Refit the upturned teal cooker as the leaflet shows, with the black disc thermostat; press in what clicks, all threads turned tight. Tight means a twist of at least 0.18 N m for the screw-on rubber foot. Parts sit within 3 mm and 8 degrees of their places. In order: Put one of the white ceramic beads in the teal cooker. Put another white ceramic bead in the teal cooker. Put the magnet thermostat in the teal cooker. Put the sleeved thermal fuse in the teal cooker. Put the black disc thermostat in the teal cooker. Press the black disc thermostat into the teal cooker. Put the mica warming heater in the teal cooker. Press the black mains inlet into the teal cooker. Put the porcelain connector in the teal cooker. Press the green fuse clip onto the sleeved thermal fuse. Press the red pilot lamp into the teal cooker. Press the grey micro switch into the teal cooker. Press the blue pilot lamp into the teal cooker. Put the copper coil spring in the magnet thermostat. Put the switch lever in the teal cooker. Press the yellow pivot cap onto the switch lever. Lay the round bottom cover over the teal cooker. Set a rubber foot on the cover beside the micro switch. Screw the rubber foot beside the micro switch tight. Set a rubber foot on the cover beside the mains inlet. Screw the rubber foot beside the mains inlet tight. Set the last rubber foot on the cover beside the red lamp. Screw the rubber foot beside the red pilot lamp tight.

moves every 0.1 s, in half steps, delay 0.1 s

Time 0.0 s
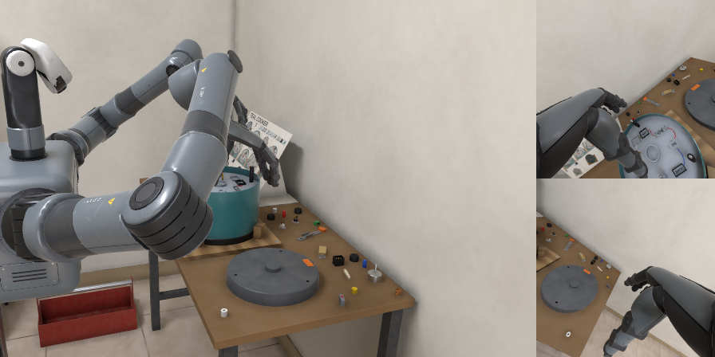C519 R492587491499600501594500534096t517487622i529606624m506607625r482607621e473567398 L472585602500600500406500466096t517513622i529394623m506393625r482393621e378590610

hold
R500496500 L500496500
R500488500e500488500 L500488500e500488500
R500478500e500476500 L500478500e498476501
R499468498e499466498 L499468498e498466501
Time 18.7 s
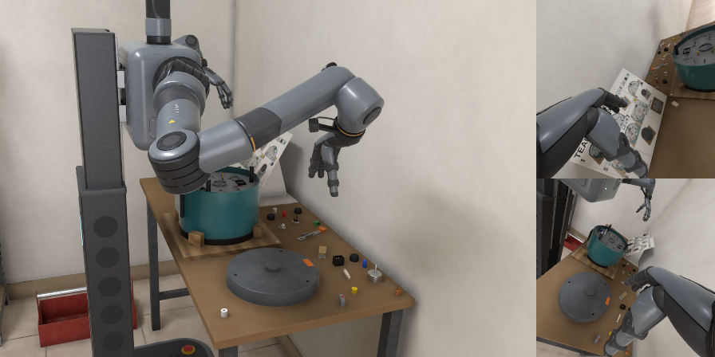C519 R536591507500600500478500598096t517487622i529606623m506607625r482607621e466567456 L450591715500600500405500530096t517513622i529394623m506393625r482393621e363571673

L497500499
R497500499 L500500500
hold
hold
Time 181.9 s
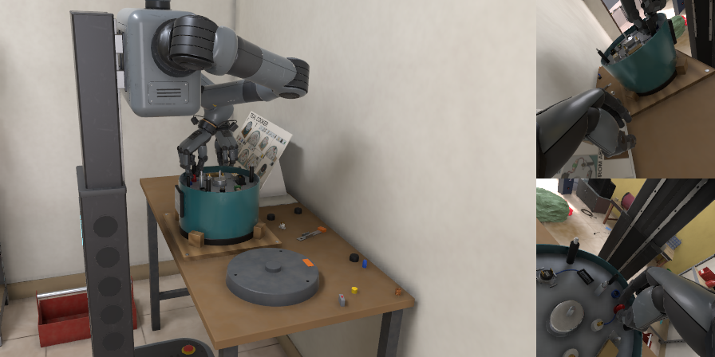C519 R446626615498600501420499440003t516532623i525560625m506544568r487541560e517544570 L465641677500600500447500585022t517472623i525434624m506434624r487459567e393530697

Rt500498500
Rt500498500i500502500m500500503r500499503
Rm500500505r500499505
Rt501499500m500500505r500500505
R500498500i500501500
R500484500m500500502r500500502
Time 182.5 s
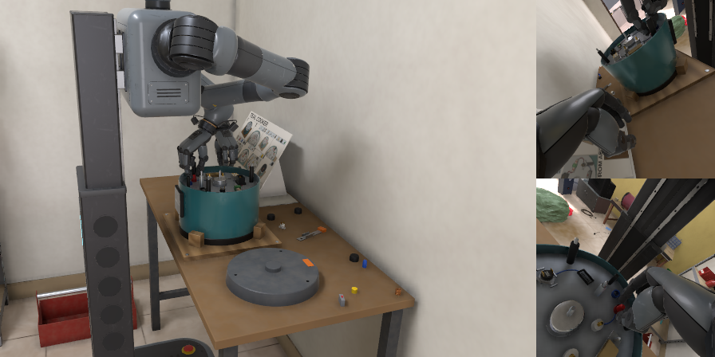C519 R446626615498600501420499440006t516531623i525562625m506544573r487540564e517544570 L465641677500600500447500585022t517472623i525434624m506434624r487459567e393530697

R499468498
R499452498r500500501
R500440500e514468496
R500444500e511470498
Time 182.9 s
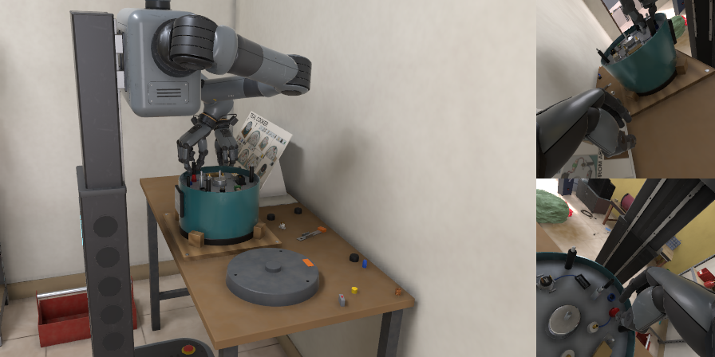C519 R446618615499600501420499440006t517531623i525562625m506544574r487540566e519540570 L465641677500600500447500585022t517472623i525434624m506434624r487459567e393530697

R498458501t500499500e508480497
R497476499e505490497
R500492500501500502500e502496499
R500500500
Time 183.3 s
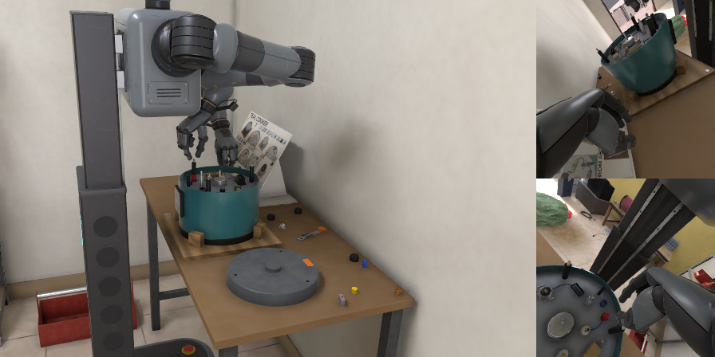C519 R446610615498600501420499440007t517530623i525562625m506544574r487540567e520537569 L465641677500600500447500585022t517472623i525434624m506434624r487459567e393530697

hold
Ri500501500
Rt500496502i501507502m500500505
Rt500483503i502521503m500505522
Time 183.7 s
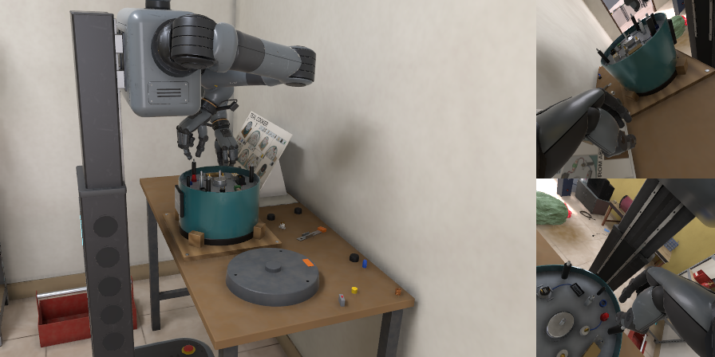C519 R446610615498600502420499440007t517530623i525563625m506544575r487540567e520537569 L465641677500600500447500585022t517472623i525434624m506434624r487459567e393530697

Rt500469500i503534500m500528542
Rt500465497i503534497m500552542
Rt500474496i502522496m500554525
Rm500534506
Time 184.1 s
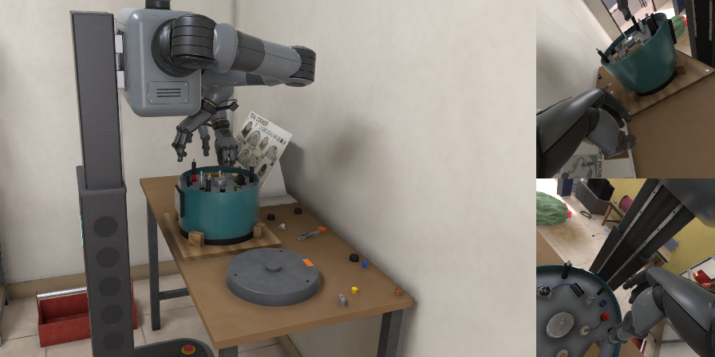C519 R446610615498600502420499440089t517492623i529603624m506591625r487540567e520537569 L465641677500600500447500585022t517472623i525434624m506434624r487459567e393530697

Rm500516499
hold
R503498498t500502501i499494501m500497500
R515490486500504500500t500507501i499489501m500489500
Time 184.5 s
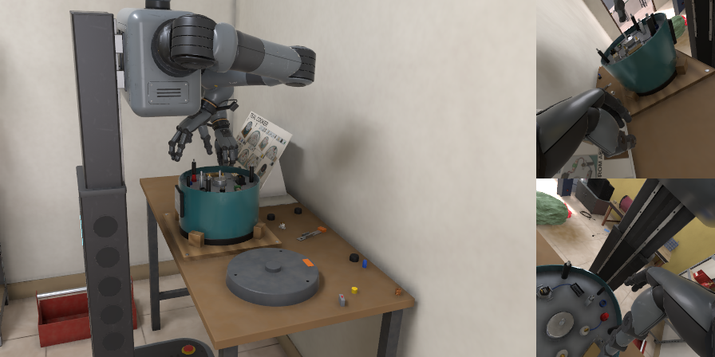C519 R446610615498600502420499440096t517488622i529606624m506606624r487540567e520537569 L465641677500600500447500585022t517472623i525434624m506434624r487459567e393530697

R529484472500506500500t500512501i499487500m500487500
R549482454498508501500t500513501i499488500m500488500
R563486440498510501500i499487500m500488500
R572494432500512500500i499487500m500488500
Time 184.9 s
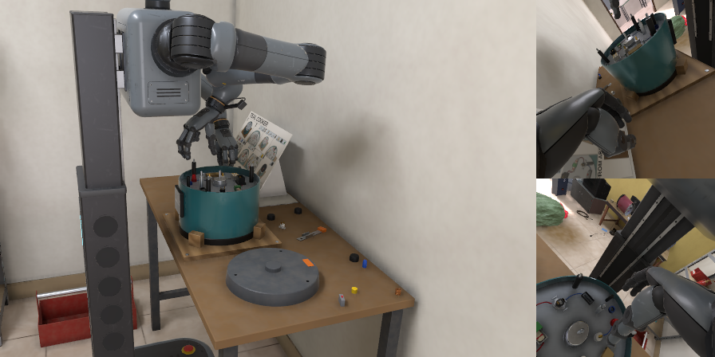C519 R456607606498600502416499445068t517503625i527587625m506588624r487540567e528533556 L465641677500600500447500585022t517472623i525434624m506434624r487459567e393530697

R576504429498512501500t500504498i499488500m500488500e533476404
R574510431497512499500t500509499i499488500m500488500
R575514432499512498500t500511500i499488500m500488500
R576518429500512500500t500512500i499489500m500488500
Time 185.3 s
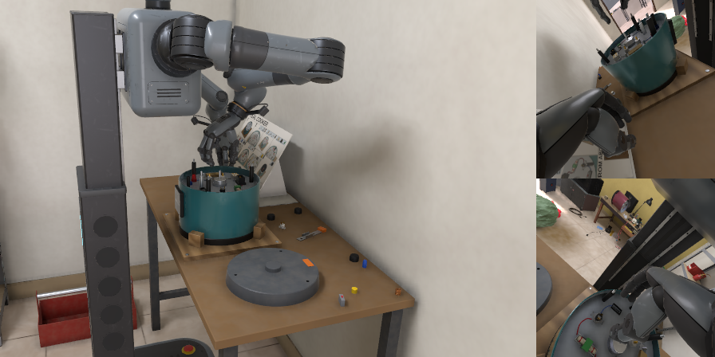C519 R473609590498600501411499453044t517511623i526571625m506573625r487540567e534529533 L465641677500600500447500585022t517472623i525434624m506434624r487459567e393530697

R576520429498512501500t500512500i500495500m500495500
R574522431497512499500t500511500i500497500m500495500
R575522432499512498500t500511500e487480418
R574524433500510500500t500501500i500498500e483482423
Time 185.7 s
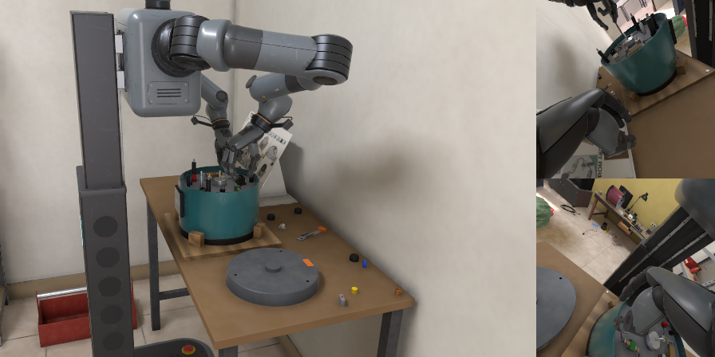C519 R490614574498600501408499462024t517525624i525565625m506565625r487540567e533525512 L465641677500600500447500585022t517472623i525434624m506434624r487459567e393530697

R574526433498512501500t500504499i500496499m500496499r500500498e480486429
R572528432497512499500t500503500i500499500m500499500r500501500e480488439
R574530433499510498500t500504500i500499500m500499500r500501500
R574534433499512498500t500500501i500502500m500502500r500500501
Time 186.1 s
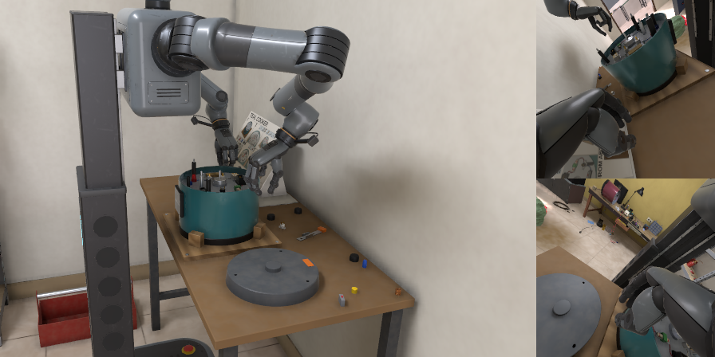C519 R504619561498600501405498469018t517528623i525562624m506563624r487541566e529523500 L465641677500600500447500585022t517472623i525434624m506434624r487459567e393530697

R574534433499512498500t500501500
R572536434500510500500m500501500
R570538435500510500500e490502480
R570540435499512498500
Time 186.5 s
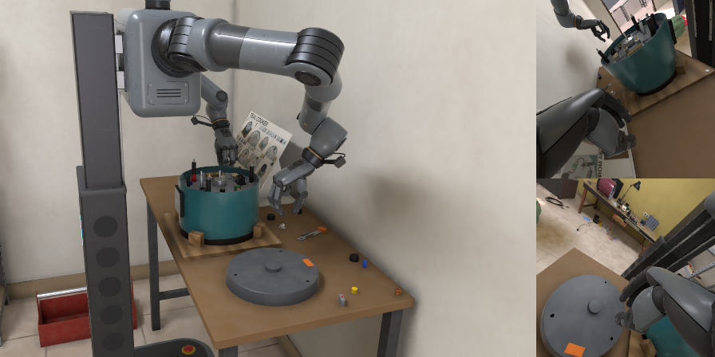C519 R520628546498600501403498478018t517529624i525564624m506564624r487540567e525524491 L465641677500600500447500585022t517472623i525434624m506434624r487459567e393530697

R571542437499512498500
R570546438499510498500
R568550439499510498500
R566554440499510498500
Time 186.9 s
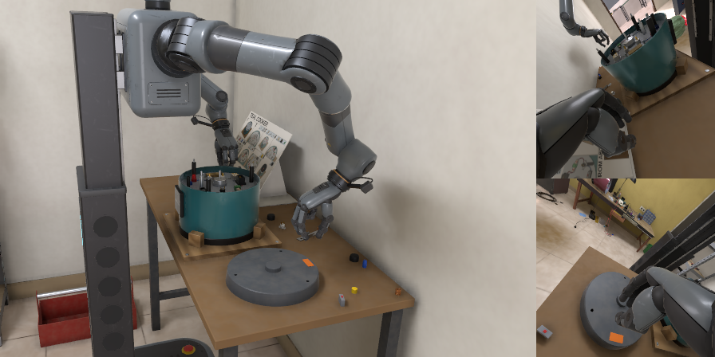C519 R537639530498600501401498488018t517529623i525564624m506564624r487540567e524529489 L465641677500600500447500585022t517472623i525434624m506434624r487459567e393530697

R564556444499510498500e506536520
R557558449499508498500e509540528
R548560457499506498500
R534552471499506498500
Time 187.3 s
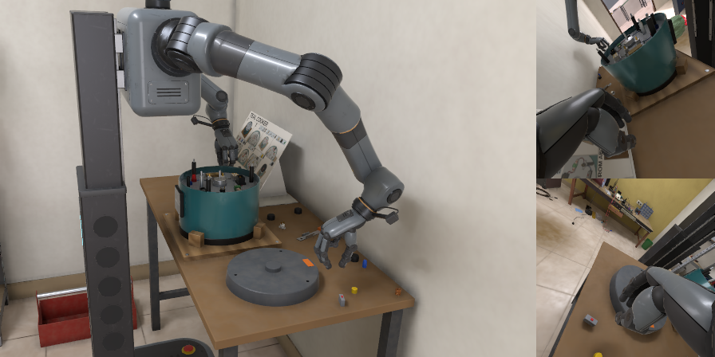C519 R550653518498600500400498494018t517529623i525564624m506564624r487540567e525539495 L465641677500600500447500585022t517472623i525434624m506434624r487459567e393530697

R521538481
R511520491
hold
hold
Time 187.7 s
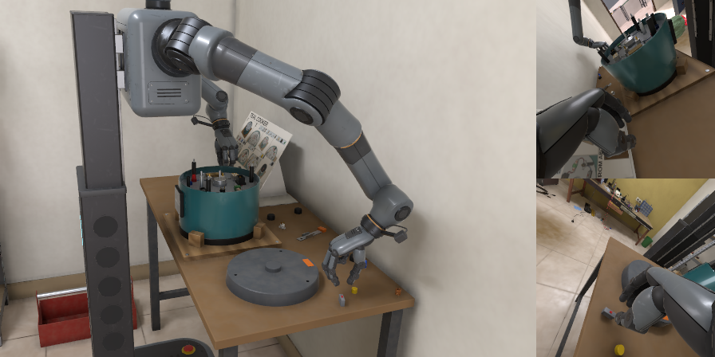C519 R552658516498600500400498496018t517529623i525564624m506564624r487540567e525544498 L465641677500600500447500585022t517472623i525434624m506434624r487459567e393530697

hold
R501512497
R502526492502498499500
R501534490
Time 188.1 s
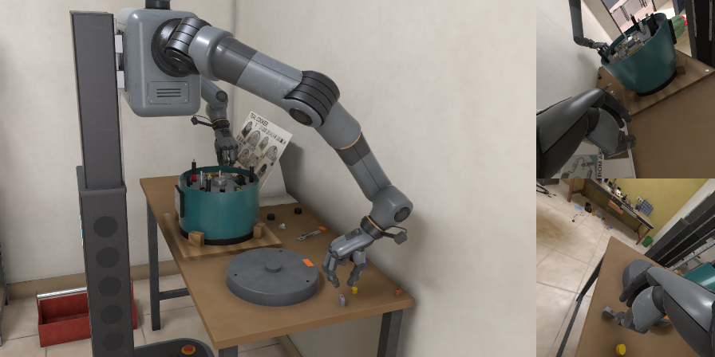C519 R553661515499600500400499495018t517529623i525564624m506564624r487540567e525546499 L465641677500600500447500585022t517472623i525434624m506434624r487459567e393530697

R501536490
R500532496499498498500
R500524500
R501514502
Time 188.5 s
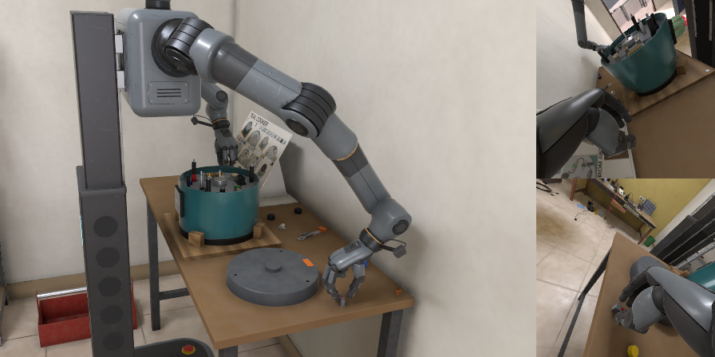C519 R552667514499600500400499494018t517529623i525564624m506564624r487540567e524551502 L465641677500600500447500585022t517472623i525434624m506434624r487459567e393530697

R500508500
hold
R499502498
Rt500503500i500499500m500498500
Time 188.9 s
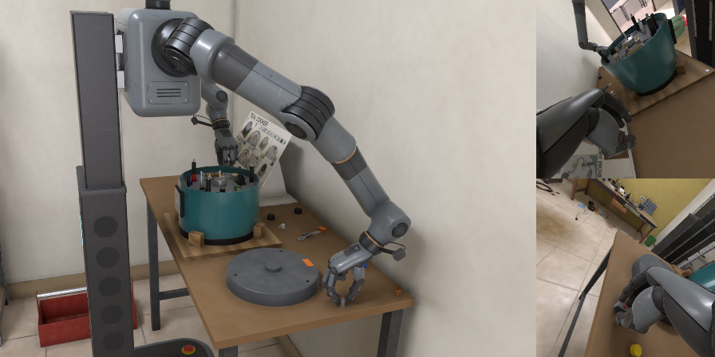C519 R553669514499600500400499494018t517529623i525564624m506564624r487540567e524553504 L465641677500600500447500585022t517472623i525434624m506434624r487459567e393530697

R500500500t500505500i500497500m500496500
Ri500497500m500496500
Rt500504500i500496500m500495500
Rt500504500i500496500m500495500
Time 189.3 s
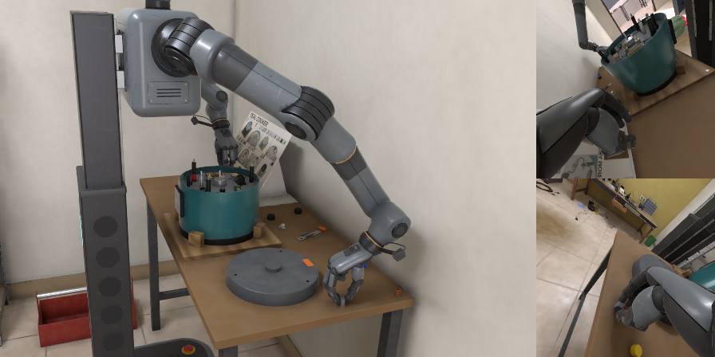C519 R553669514499600500400499494010t517534624i525561624m506559624r487540567e524553504 L465641677500600500447500585022t517472623i525434624m506434624r487459567e393530697

Rt500504500i500496500m500495500
Rt500501500i500501500m500499500
Rt501508497i500498499m500497498r500500499
Rt502516494i500494497m500494496r500500497
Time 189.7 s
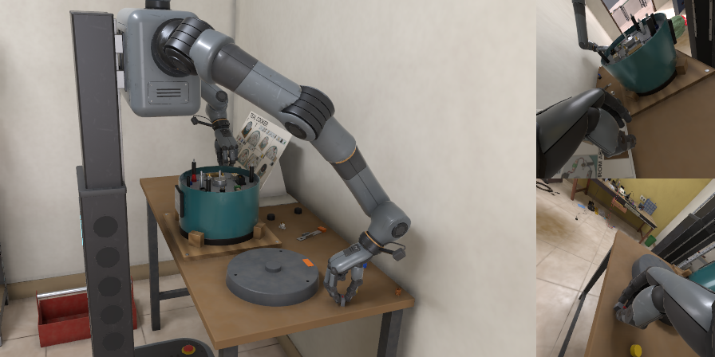C519 R553669514499600500400500494007t517535624i525560624m506557625r487540566e524553504 L465641677500600500447500585022t517472623i525434624m506434624r487459567e393530697

Rt502519493i499491497m500492496
Ri499491497r500500497
Rm500491496r500500497
Ri499491497r500500497
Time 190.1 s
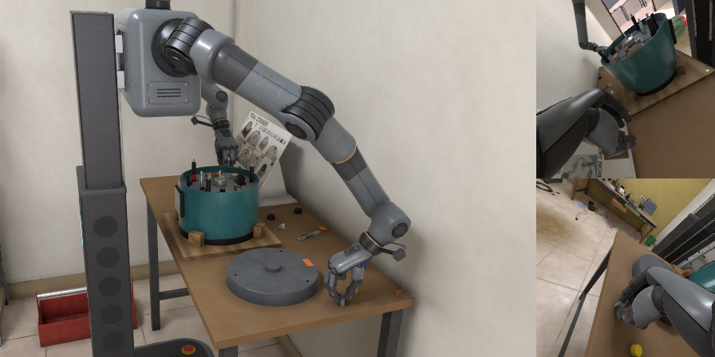C519 R553669514499600500400499494005t517537623i525559624m506557624r487540562e524553504 L465641677500600500447500585022t517472623i525434624m506434624r487459567e393530697

Rr500500497
hold
Rr500501497
R500490500e503486505 L500490500e500492500
R500474500e503470505 L500474500e500476500
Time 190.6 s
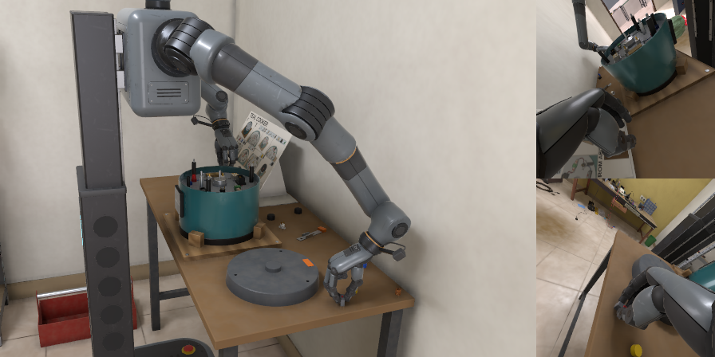C519 R552669514499600500400499494005t517537623i525559624m506557624r487541558e524552504 L465641677500600500447500585022t517472623i525434624m506434624r487459567e393529697

R500458500r500501499e502458499 L500460500e500460500
R499450498e501452494 L499450498e500452500
R500448500e501450494 L499448498e500450500
R500454500e501454497 L500454500e500454500
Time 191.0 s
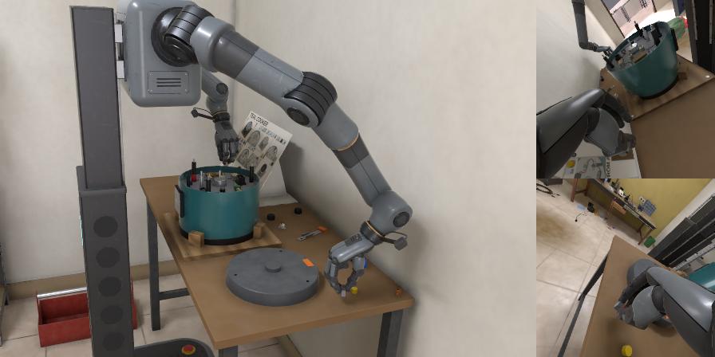C519 R553660514499600500400499494005t517537623i525559624m506557624r487542557e524545503 L465632677500600500447500585022t517472623i525434624m506434624r487459567e392522697

R500460500e500460500 L501460502e500460500
R500472500e498470508 L500472500e500470500
R500486500e498486511 L500486500
hold
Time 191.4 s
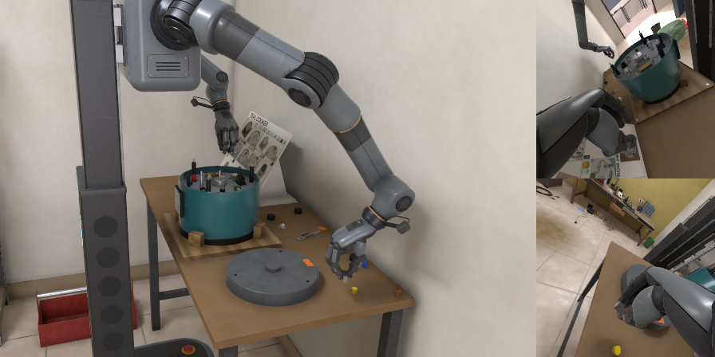C519 R553651514499600500400499494005t517537623i525559624m506557624r487542557e524535504 L465623677500600500447500585022t517472623i525434624m506434624r487459567e393513697

hold
hold
hold
R492482505
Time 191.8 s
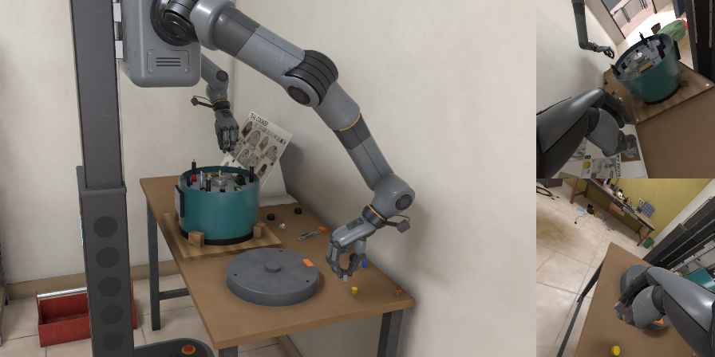C519 R553651514499600500400499494005t517537623i525559624m506557624r487542557e524535504 L465623677500600500447500585022t517472623i525434624m506434624r487459567e393513697

R481464515
R467450526500498500500
R452442536501496502500
R441440545501494502500
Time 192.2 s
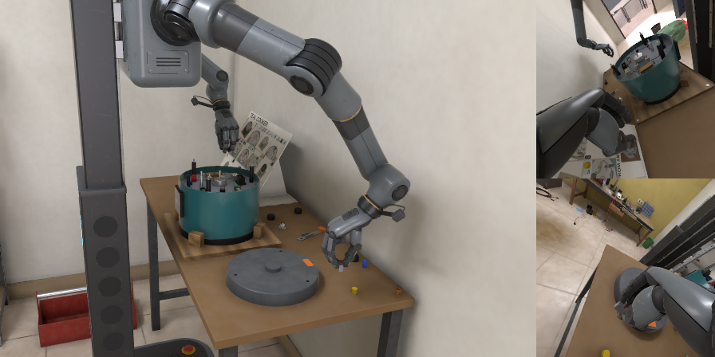C519 R547643518500600500400500493005t517537623i525559624m506557624r487542557e525524496 L465623677500600500447500585022t517472623i525434624m506434624r487459567e393513697

R436446551501494502500e501448476
R432450553501494502500e503454486
R432452556499494503500e500462488
R430454557499494503500
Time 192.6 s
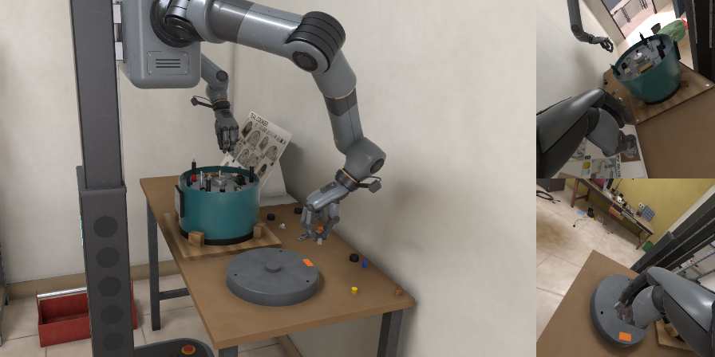C519 R534631530500600501401500488005t517537623i525559624m506557624r487542557e524514491 L465623677500600500447500585022t517472623i525434624m506434624r487459567e393513697

R428458558501494502500
R427462560500492500500
R428464558500492500500
R427466560501494502500
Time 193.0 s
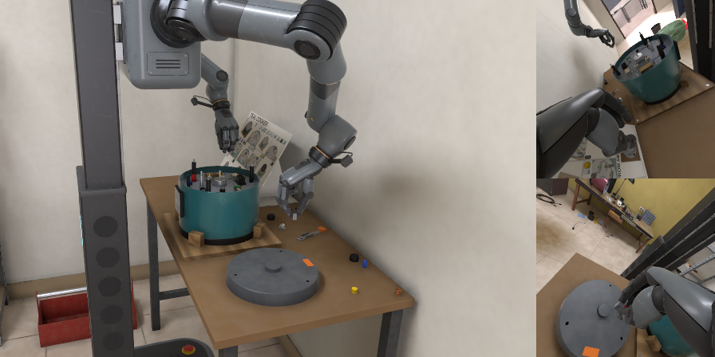C519 R518621543500600500402500482005t517537623i525559624m506557624r487542557e525511491 L465623677500600500447500585022t517472623i525434624m506434624r487459567e393513697

R427468560501494502500e512496523
R425470561501492502500e516500532
R428472561501492502500e518506543
R426476562501494502500
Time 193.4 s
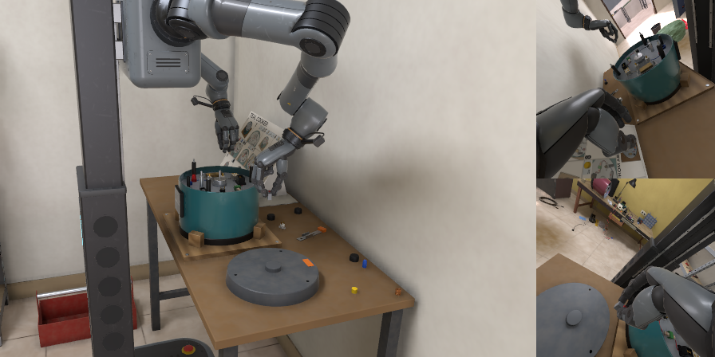C519 R501614556499600501403499477005t517537623i525559624m506557624r487542557e528511498 L465623677500600500447500585022t517472623i525434624m506434624r487459567e393513697

R427478560500494500500
R425478561500492500500
R426478562500492500500
R426482562500492500500e515520574
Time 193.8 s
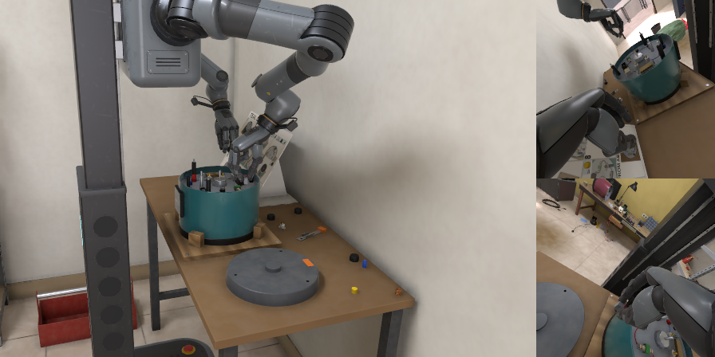C519 R485609570499600500404499472005t517537623i525559624m506557624r487542557e532516511 L465623677500600500447500585022t517472623i525434624m506434624r487459567e393513697

R425486561501494502500e509522580
R426492562501494502500
R426500562501492502500
R428518558502492499500
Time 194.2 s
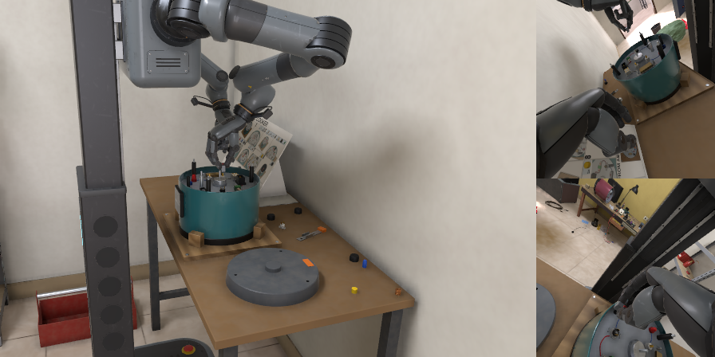C519 R468606584499600500406499467005t517537623i525559624m506557624r487542557e533522530 L465623677500600500447500585022t517472623i525434624m506434624r487459567e393513697

R436538551502494499500
R460558533
R484570513501498502500e480538525
R498562501
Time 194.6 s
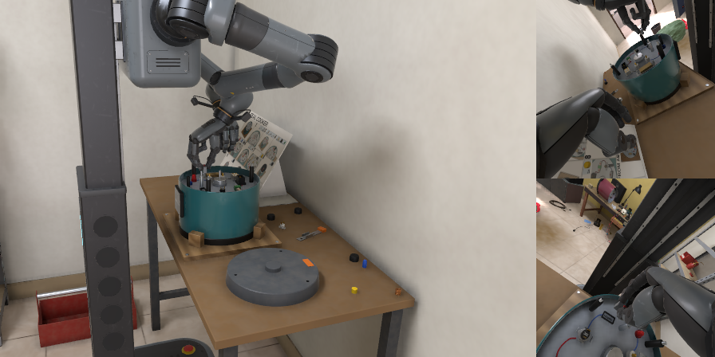C519 R457616594499600500407499463005t517537623i525559624m506557624r487542557e528532543 L465623677500600500447500585022t517472623i525434624m506434624r487459567e393512697

R503544498
R502522499
R500506500
hold
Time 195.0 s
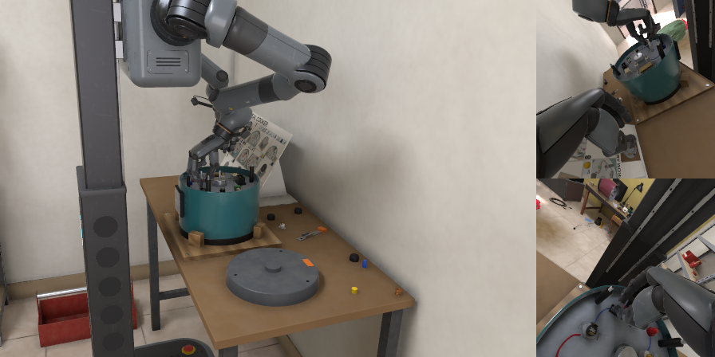C519 R457624594498600500407498463005t517537623i525559624m506557624r487542557e526535544 L465623677500600500447500585022t517472623i525434624m506434624r487459567e393513697

Rt501517494i499490497r500501499
R499500498501500497500
R499502498501498490500
R497504499500496481500
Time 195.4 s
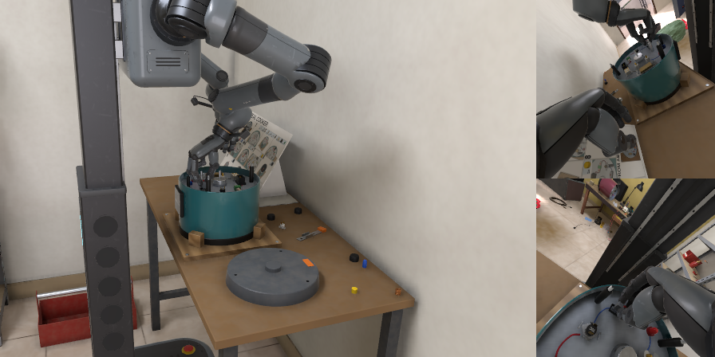C519 R457624594499600501407499463005t517537623i525559624m506557624r486543556e526535544 L465623677500600500447500585022t517472623i525434624m506434624r487459567e393513697

R496504500499496479500
R496504500498496482500
R500504500500496488500
R500506500500498496500
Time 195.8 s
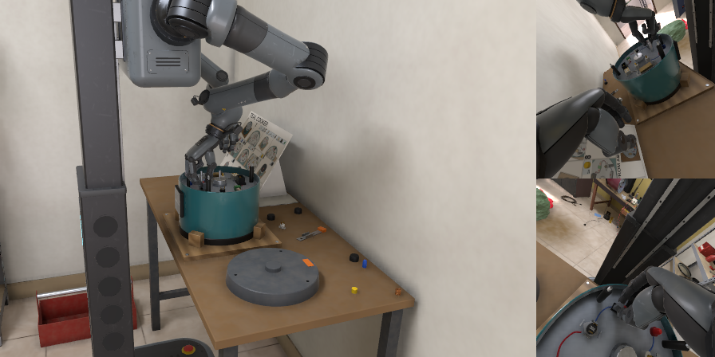C519 R456625594514599500409512460005t516537623i525559624m506557624r486543556e525534550 L465623677500600500447500585022t517472623i525434624m506434624r487459567e393513697

R499506498
R496504500
R492500503
R492500503499500503500
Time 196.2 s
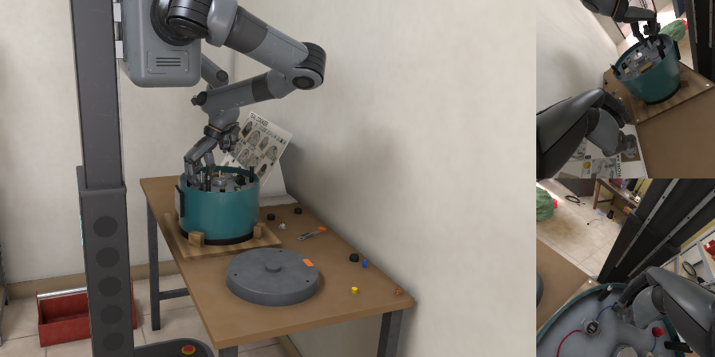C519 R456626594515599500410513459005t516537623i525559624m506557624r486543556e524534551 L465623677500600500447500585022t517472623i525434624m506434624r487459567e393513697

R497502502500500512500
R504502502501500521500
R507502503502500525500
R506504501502502525500
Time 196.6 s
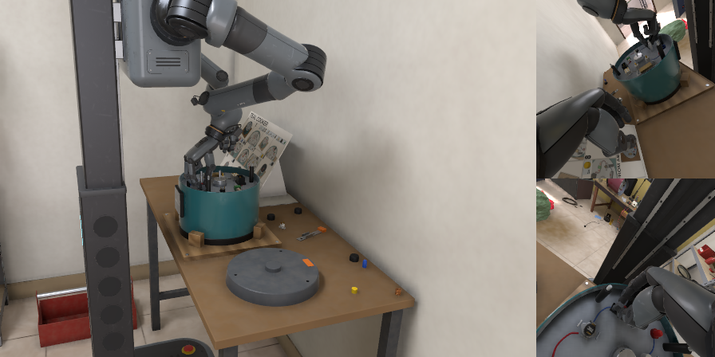C519 R456626594507600500409506459005t516537623i525558624m506557625r486543556e525536548 L465623677500600500447500585022t517472623i525434624m506434624r487459567e393513697

R506504501503502515500
R503504501502500506500
R501504502
R503504501
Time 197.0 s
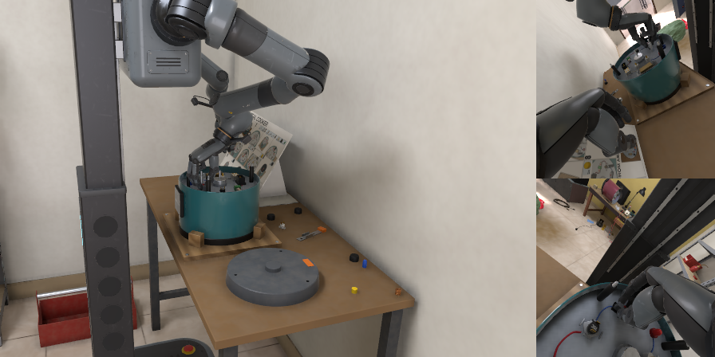C519 R457627594495600501409496459005t516537623i525558624m506557624r486543556e525537544 L465623677500600500447500585022t517472623i525434624m506434624r487459567e393513697

hold
hold
Rt503521491i499489495m500489494
Rt505533483i499483492m500483490r500499501
R501508502t506538479i498481491m500481489
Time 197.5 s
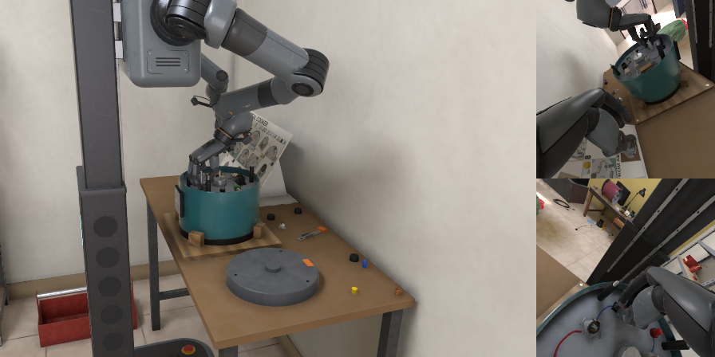C519 R457627594495600501409496459004t516537623i525558624m506557624r486543556e525537544 L465623677500600500447500585022t517472623i525434624m506434624r487459567e393513697

R498514501i498480491m500480489
R499516503
R498520504t506538478r500501499
L499502503
